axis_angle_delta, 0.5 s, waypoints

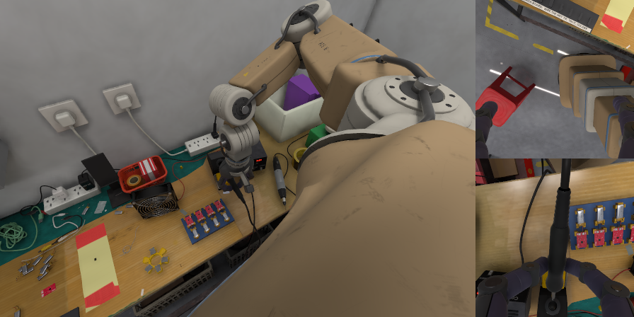R 270 -351 132, 9 -6 -99, 56 83 0, 12, tips 0 -13 145, 0 16 145. L 279 284 339, 0 0 -100, 0 -100 0, 126, tips 0 75 146, 0 -74 147. Base. Head -55 50. Camera 61 -64 688, 37 -53 -77, -82 -57 0

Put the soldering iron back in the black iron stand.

right position: 4.7 -3.2 -2.3; rotation: 0.72 0.69 0.00 0.6; gripper: 0.0; thumb: 0.0 3.0 -1.8; index: 0.0 -4.5 -3.1
left position: 0.0 0.0 0.0
base: 0.0 0.0 0.0
